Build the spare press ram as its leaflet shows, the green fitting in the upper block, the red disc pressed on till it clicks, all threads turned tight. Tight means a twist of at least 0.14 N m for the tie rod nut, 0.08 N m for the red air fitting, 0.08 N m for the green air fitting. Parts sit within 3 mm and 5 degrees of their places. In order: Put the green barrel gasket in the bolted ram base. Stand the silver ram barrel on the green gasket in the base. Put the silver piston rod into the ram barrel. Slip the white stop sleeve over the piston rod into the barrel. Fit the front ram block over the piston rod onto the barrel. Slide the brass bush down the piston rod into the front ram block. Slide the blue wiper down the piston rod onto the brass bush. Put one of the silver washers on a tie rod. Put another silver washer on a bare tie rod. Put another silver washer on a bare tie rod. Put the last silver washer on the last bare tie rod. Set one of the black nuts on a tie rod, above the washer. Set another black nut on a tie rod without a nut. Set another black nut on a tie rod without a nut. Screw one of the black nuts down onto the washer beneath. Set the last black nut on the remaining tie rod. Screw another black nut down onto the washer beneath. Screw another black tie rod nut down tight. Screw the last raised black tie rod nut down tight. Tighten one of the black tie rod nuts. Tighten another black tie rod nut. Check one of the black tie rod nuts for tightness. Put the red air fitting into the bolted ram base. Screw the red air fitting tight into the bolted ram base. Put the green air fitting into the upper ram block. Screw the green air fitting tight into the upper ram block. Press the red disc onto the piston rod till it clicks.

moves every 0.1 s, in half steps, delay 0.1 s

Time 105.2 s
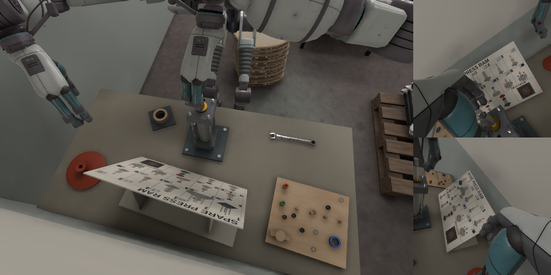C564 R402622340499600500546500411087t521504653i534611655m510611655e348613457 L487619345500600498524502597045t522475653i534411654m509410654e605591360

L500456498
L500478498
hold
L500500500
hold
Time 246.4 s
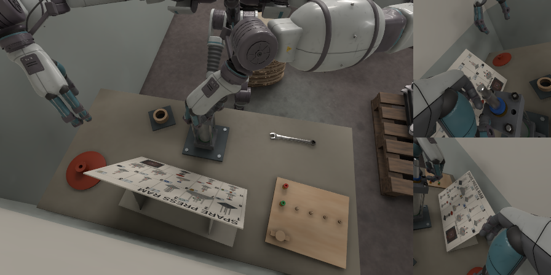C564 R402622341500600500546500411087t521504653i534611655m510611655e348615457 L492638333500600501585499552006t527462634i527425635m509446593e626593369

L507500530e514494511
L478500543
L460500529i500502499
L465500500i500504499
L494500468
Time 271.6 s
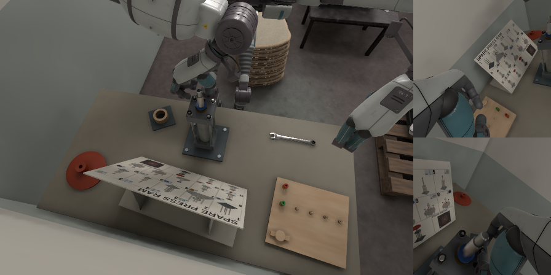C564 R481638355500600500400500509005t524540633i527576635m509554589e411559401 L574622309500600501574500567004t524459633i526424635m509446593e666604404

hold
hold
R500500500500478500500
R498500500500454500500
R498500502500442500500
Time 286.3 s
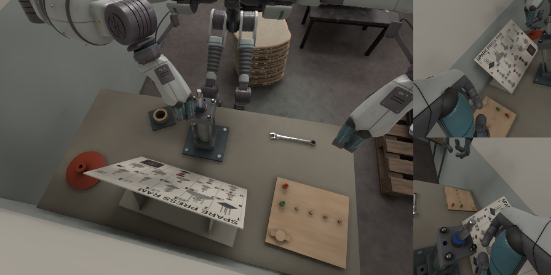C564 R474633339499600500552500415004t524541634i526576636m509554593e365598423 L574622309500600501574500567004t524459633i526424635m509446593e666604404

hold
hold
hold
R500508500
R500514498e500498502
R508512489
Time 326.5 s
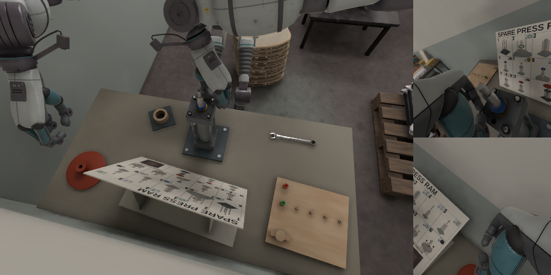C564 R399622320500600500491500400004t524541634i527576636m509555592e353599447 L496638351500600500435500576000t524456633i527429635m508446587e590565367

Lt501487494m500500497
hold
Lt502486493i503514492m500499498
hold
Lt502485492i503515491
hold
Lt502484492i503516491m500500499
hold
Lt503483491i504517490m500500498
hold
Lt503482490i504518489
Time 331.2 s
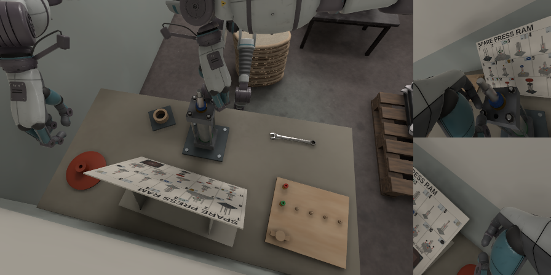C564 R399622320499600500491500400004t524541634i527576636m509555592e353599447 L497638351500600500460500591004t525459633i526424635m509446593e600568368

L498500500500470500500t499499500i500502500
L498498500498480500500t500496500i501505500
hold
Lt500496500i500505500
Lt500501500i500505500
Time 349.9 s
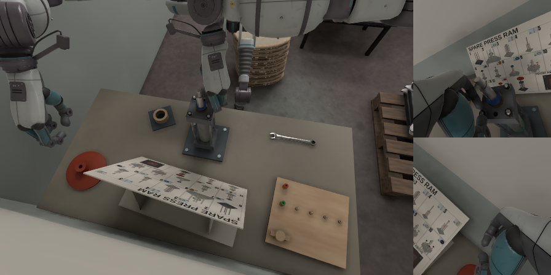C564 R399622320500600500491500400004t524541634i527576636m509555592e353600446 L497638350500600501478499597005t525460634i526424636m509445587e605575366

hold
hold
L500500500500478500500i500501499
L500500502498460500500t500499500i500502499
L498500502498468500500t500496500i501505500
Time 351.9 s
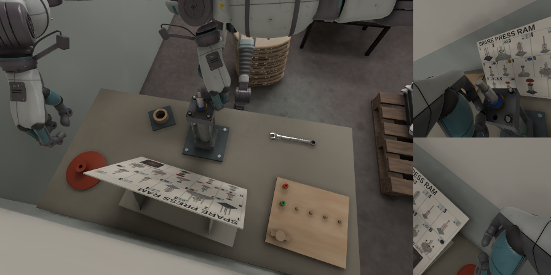C564 R399622320500600500491500400004t524541634i527576636m509555592e353600446 L496638350500600501462499592000t523456633i527429636m509446582e600573365

L502502500500526500500
L502502500500528500500
L500502500500528500500
L500502498500526500500
L500502498500526500500e529510507
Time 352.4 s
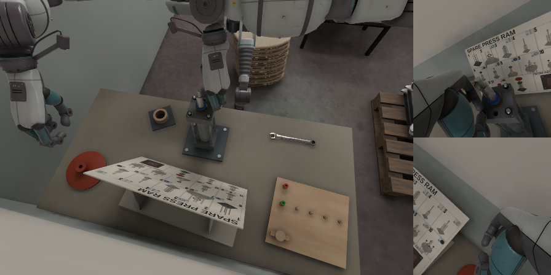C564 R399622320500600500491500400004t524541634i527576636m509555592e353600446 L497638350500600501483499599000t525457634i527429636m509445579e607576366

L500502500500520500500
L500502500500514500500
L498502500500512500500
L500500500500498500500
hold
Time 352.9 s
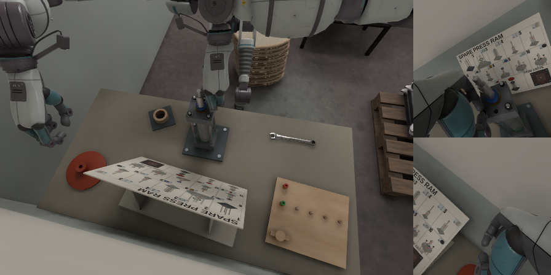C564 R399622320500600500491500400004t524541634i527576636m509555592e353600446 L497638350501600501499499600000t527457634i527429636m509445579e611578367

hold
hold
hold
Lt500483491i503516491
Lt500494497i501506497
Lt500501500i498500500
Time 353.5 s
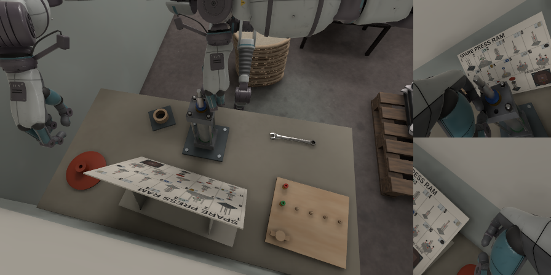C564 R399622320500600500491500400004t524541634i527576636m509555592e353600446 L497638350501600501495499600000t527457634i529429636m509445579e611577367

Li496499500
Lt501501500i499498500
Lt501502500
Lt500504500i499496500
Lt499503500i499496500m500501505
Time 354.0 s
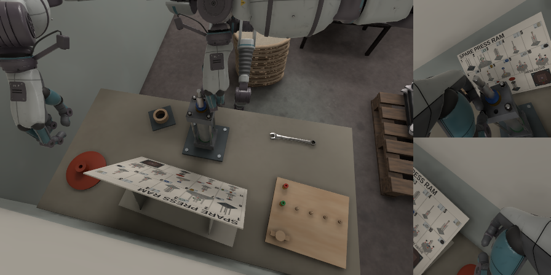C564 R399622320500600500491500400004t524541634i527576636m509555592e353600446 L497638350501600501496499600002t527458634i527428636m509445579e611577367

Lt498500499i500497499m500501508
Li500499499m500501509
Lm500500507
Lt499499500m500500505
Lm500500503
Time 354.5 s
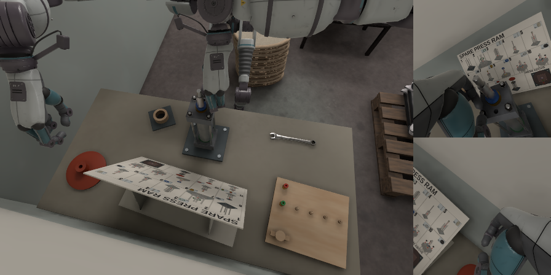C564 R399622320500600500491500400004t524541634i527576636m509555592e353600446 L497638350501600501496499600004t525460633i526424635m509446589e611577367

Lm500500502
hold
hold
L500502502500478500500
L498502502500458502500e453480491
L495502503500448502500
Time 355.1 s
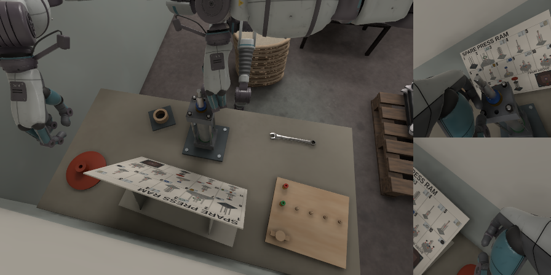C564 R399622320499600500491500400004t524541634i527576636m509555592e353600446 L497638350500600501486499599004t524459633i526424635m509446592e609577367

L498500502500448500500t500499500i500502500
L500500502500466498500t500495500i501505500
hold
Lt500496500i501505500
Lt500501500i500501500
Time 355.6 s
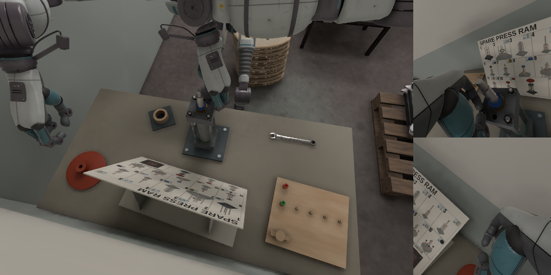C564 R399622320500600500491500400004t524541634i527576636m509555592e353600446 L496638351500600501459499591000t524456633i527428636m509446592e599574365

Lt501494496i501507496m500500499
Lt502486492i503514491m500500496
Lt503480489i504519488
L500500500m500500496
Lt502479488i503520487m500500496
Lm500500496
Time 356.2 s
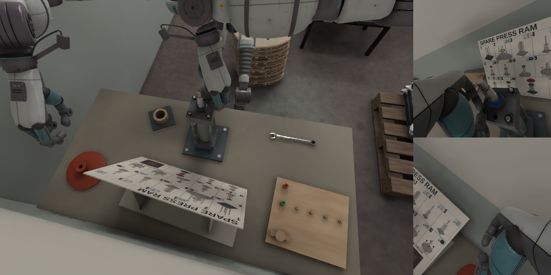C564 R399622320500600500491500400004t524541634i527576636m509555592e353600446 L496638351500600501459499591000t524456633i527428636m509446588e599573365

Lm500500496
Lm500500496
L500500500500502500500
L500500500500512500500m500500497e511500504
L502502498500520500500
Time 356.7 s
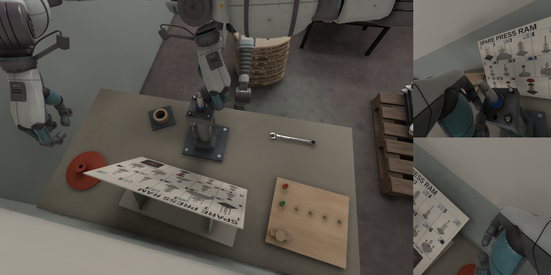C564 R399622320500600500491500400004t524541634i527576636m509555592e353600446 L496638351500600501459499591000t524456633i527428636m509446582e599573365

L502502498500526500500t503482491i504517490m500499497
L500502498500526500500t501486493i503514492
L500502498500528500500t501485492i503515491m500498498
L500502498500526500500t501483491i504517490e527508507
L500502498500516500500t501481489i504519489
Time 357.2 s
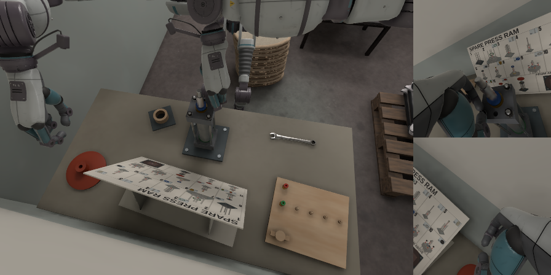C564 R399622320500600500491500400004t524541634i527576636m509555592e353600446 L497638351500600501479499598000t526456634i527429636m509445578e605576366

Lt501479488i504520488m500500501
hold
hold
L500500500500500500500i504521487
hold
hold
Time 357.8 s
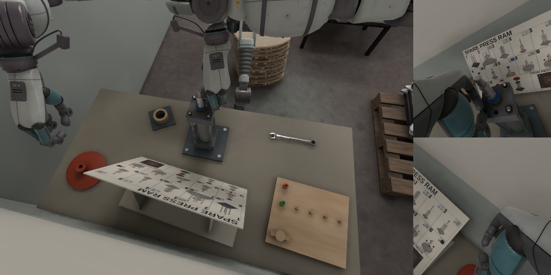C564 R399622320500600500491500400004t524541634i527576636m509555592e353600446 L497638351500600501486499599000t526456634i527429636m509444579e608576367

hold
Lt501482489i504518489
L500502500500502500500t500492496i501508496
L498502498t500501500i500500501
Li500499500
L498502500500502500500t500501500
Lt500501500i500498500
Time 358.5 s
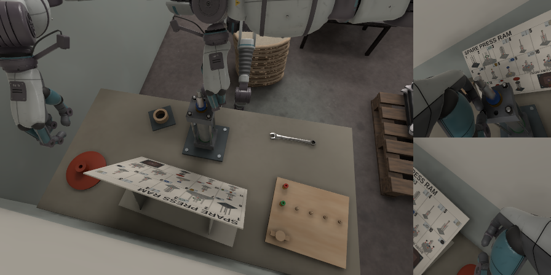C564 R399622320499600500491500400004t524541634i527576636m509555592e353600446 L497638350500600501486499599001t526457634i527428636m509444579e608576367

L500502500t500503500i499497500
Lt500504500i499496500
Lt500502500m500501504
Lt499500500m500502508
Li500500499m500502509
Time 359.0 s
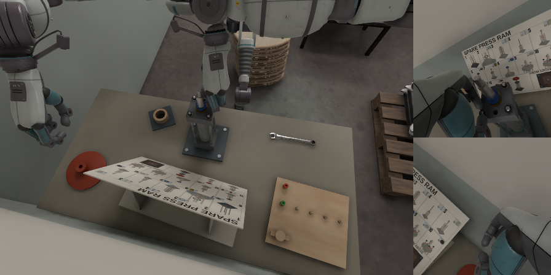C564 R399622320500600500491500400004t524541634i527576636m509555592e353600446 L497638350500600501487499599006t525460634i526424636m509445581e608576367

Lm500500508
Lt499500499m500500506
hold
hold
L500488500m500500501
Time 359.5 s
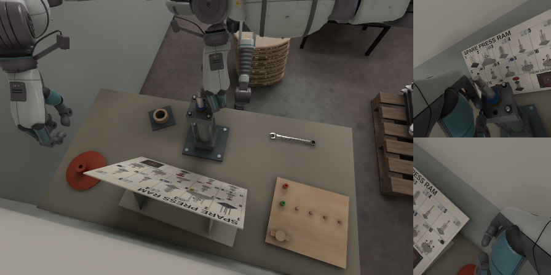C564 R399622320500600500491500400004t524541634i527576636m509555592e353600446 L497638350500600501487499599004t524460633i526424635m509446592e608576367

L500476500
L500472500
L500476500
L500486500
hold
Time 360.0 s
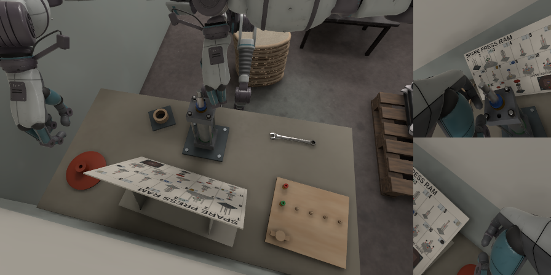C564 R399622320500600500491500400004t524541634i527576636m509555592e353600446 L497633350500600500487500599004t524460633i526424635m509446592e608575368

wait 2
R500500498 L500500498
R499500496 L499500496 B498500500
R499500494 L499500494 B496500500
R499500492 L497500491 B495500500
R498498489 L498498489 B494500500
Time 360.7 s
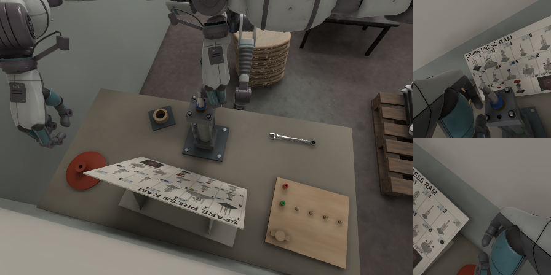C564 R399622320500600500491500400004t524541634i527576636m509555592e354600447 L496633350500600501487499599004t524460633i526424635m509446592e608575368

R499500486 L499500486 B493500500
R499500484 L497502483 B492500500
R497498483 L497500483e500498500 B491500500
R495498481 L497500481e500496502 B490500500
R495500481 L497498481 B490500500
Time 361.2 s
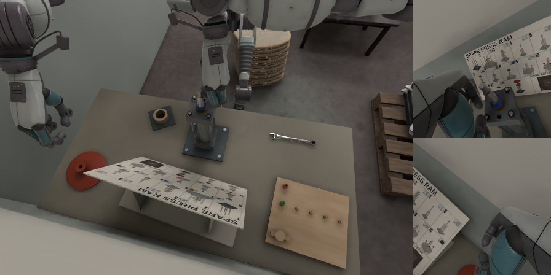C564 R399622320500600500491500400004t524541634i527576636m509555592e355599447 L496633350500600501487499599004t524460633i526424635m509446592e608575371

R498502479 L496498479 B490500500
R498500477 L496500477 B489500500
R496502477 L496502477 B489500500
R495500481 L498500479 B489500500
R497498481 L497498481 B490500500
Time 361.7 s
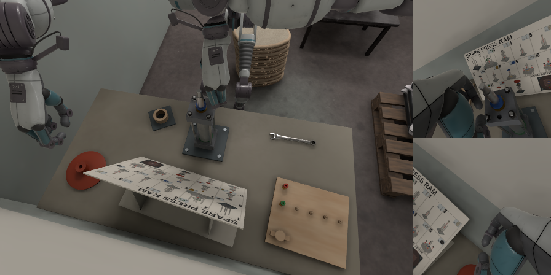C564 R399622320500600500491500400004t524541634i527576636m509555592e358599448 L496633350500600501487499599004t524460633i526424635m509446592e608576376

R498498479e509492485 L497500481 B490500500
R498500479e508490487 L495500481 B491500500
R497500483 L497502481 B491500500
R496502487 L499500486 B492500500
R498502487 L498500487 B493500500
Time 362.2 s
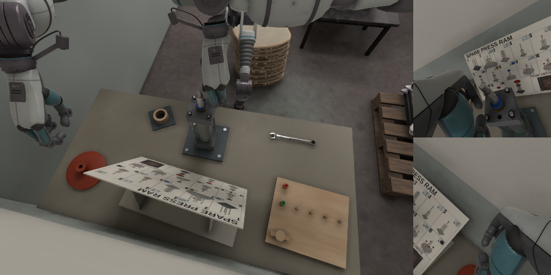C564 R399622320500600500491500400004t524541634i527576636m509555592e361598450 L496633350500600501487499599004t524460633i526424635m509446592e608577380

R498500489 L498500489 B495500500
R497500491 L498502489 B496500500
R499502494
B499500500
hold
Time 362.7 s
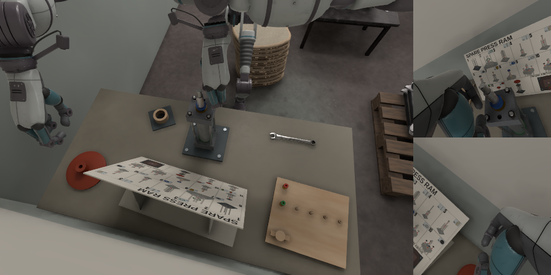C564 R399622320500600500491500400004t524541634i527576636m509555592e363598451 L496633350500600501487499599004t524460633i526424635m509446592e608577382

hold
hold
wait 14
L512494488499508494500t500501500i500499500
L527490472500516490500t500504500i499496500
L545500455499526484500t500506500i499494500
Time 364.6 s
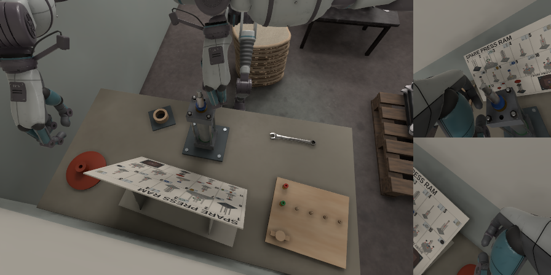C564 R399622320500600500491500400004t524541634i527576636m509555592e363598451 L498632348503600500491500600005t524460633i526423635m509446593e609577383

L557520445496532479500e545516512
L562542440494536477500e551526511
L562554440492538478500i500499500e553534512
L562564440490538478500e553538512
L563566442488536477500
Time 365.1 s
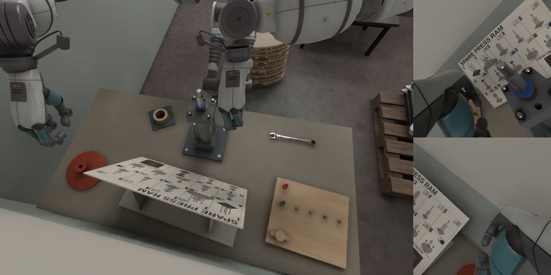C564 R399622320500600500491500400004t524541634i527576636m509555592e363598451 L513640334521597492521503598014t524466633i526418635m509446593e620583385

L563566442488536477500
L563564442487538479500
L565566443485538481500e561546523
L567566443480536484500e564542530
L567566445480536486500
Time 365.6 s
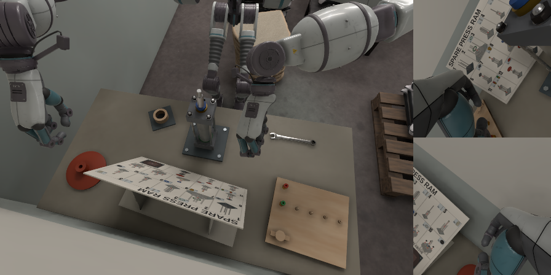C564 R399622320500600500491500400004t524541634i527576636m509555592e362598451 L530657317533590472553507585014t524466633i526417635m509446593e634594389

L565566445480538486500
L565566445480538486500
L567566445478536486500e554546536
L565562447480534488500e548542535
L558556451482532489500e539538529
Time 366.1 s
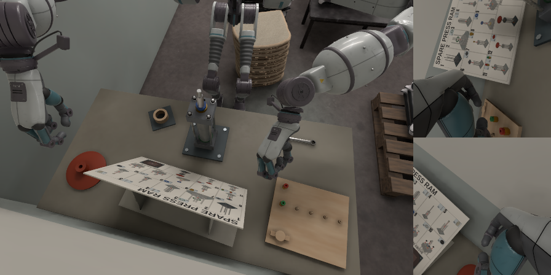C564 R399622320500600500491500400004t524541634i527576636m509555592e362598451 L547673302531578446578511562014t524466633i526417635m509446593e649606397

L545546463487526492500e529528521
L529528473491518494500
L515514486494510497500
hold
hold
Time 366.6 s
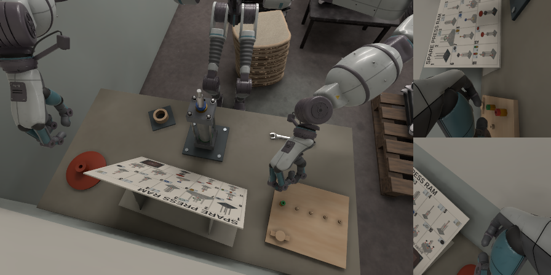C564 R399622320500600500491500400004t524541634i527576636m509555592e363598451 L555681294526571435588511546014t524466633i526417635m509446593e655612402

hold
L500516500
L498530500500498500500
L498538500
L498534500
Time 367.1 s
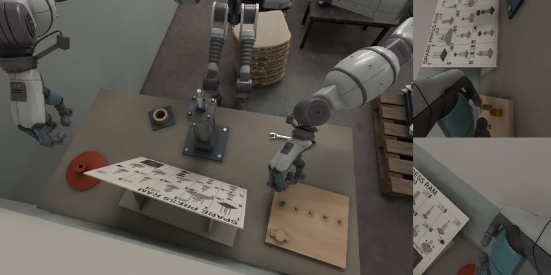C564 R399622320499600500491500400004t524541634i527576636m509555592e363598451 L555685294526571435588511547014t524466633i526417635m509446593e655614402

L500530500
L500526500
L500516500
hold
hold
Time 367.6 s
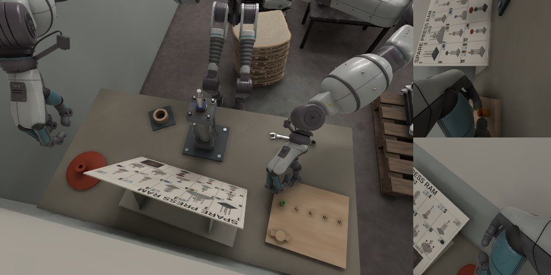C564 R399622320499600500491500400004t524541634i527576636m509555592e363598451 L555692294526571435588511547014t524466633i526417635m509446593e655618401

Lt500499500i500502500
Lt500495500i500505500
hold
Li500505500
Li501505500
Li501505500
Lt500498500i501505500
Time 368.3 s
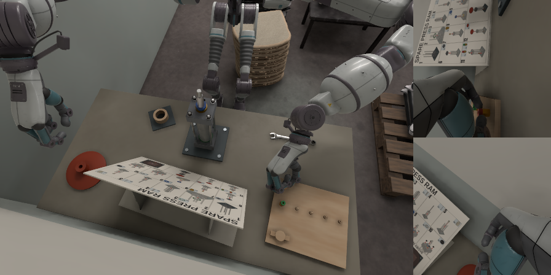C564 R399622320500600500491500400004t524541634i527576636m509555592e363598451 L555692294526571435588511547005t524461633i526424635m509446593e655618401

Lt500497500i500505500
Lt500501500i500501500
Lt500498498i500502498m500500499
Lt501496498i501503497m500500496
Lt501495498i501504498
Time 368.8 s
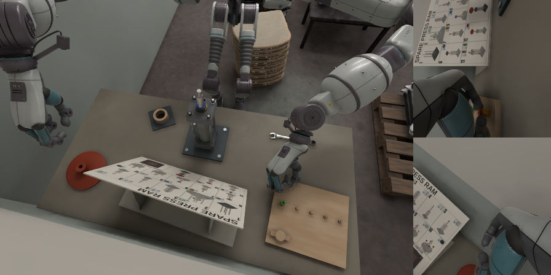C564 R399622320500600500491500400004t524541634i527576636m509555592e363598451 L555691294526571435588511547003t524461633i527428635m509446592e655618401

Lt501494498i501505498m500500496
Lm500500496
Lm500500496
Lt501494498m500500496
Lm500500496
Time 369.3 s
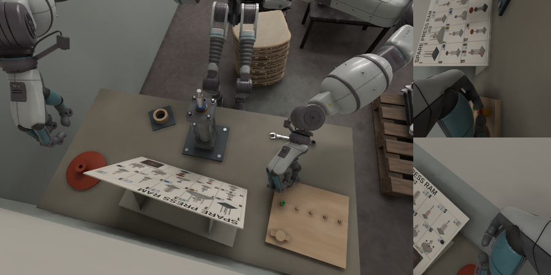C564 R399622320500600500491500400004t524541634i527576636m509555592e363598451 L555692294526571435588511547001t524459633i527430634m509446586e655618401

L500498500
L500486500m500500496e498486500
L500474502e500480502
L496468509500502500500e505482507
L492470521500504500500i500504499m500498499e506482509
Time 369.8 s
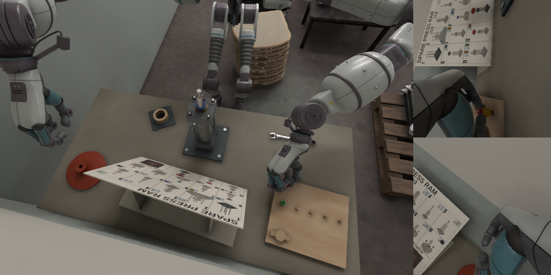C564 R399622320500600500491500400004t524541634i527576636m509555592e363598451 L555689294526571435588511547001t524459633i527430634m509446580e655616401

L480470541500510500500
L470472564500514500500
L463482583502520500500
L457490594502522500500
L454496599500524500500e522500524
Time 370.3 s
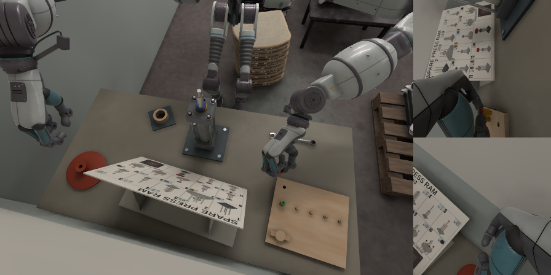C564 R399622320500600500491500400004t524541634i527576636m509555592e363598451 L549682306519571432592511538002t524459633i527429635m509444579e659613406

L453498601500524500500e520500522
L453498601502524500500e517500517
L454498599502524502500e515500517
L454498599502524502500e510500512
L452500599500524500500e505500505
